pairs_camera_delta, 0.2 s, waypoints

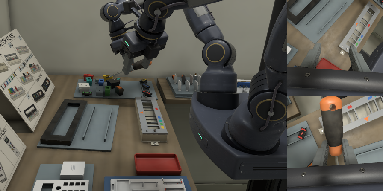R -47 -113 1185, 35 90 27, -23 36 -90, 27. L -21 -80 832, -25 59 77, 81 -31 50, 55. Base. Camera 529, 7 -92 -38

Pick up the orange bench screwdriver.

R: position x=-1 y=+5 z=-36 rotation rx=-2.8 ry=+16.4 rz=+3.3 grip=-27 | L: position x=-6 y=-9 z=+15 rotation rx=+2.2 ry=+4.6 rz=+4.9 | base forward=+0 left=+0 turn_left=+0.0
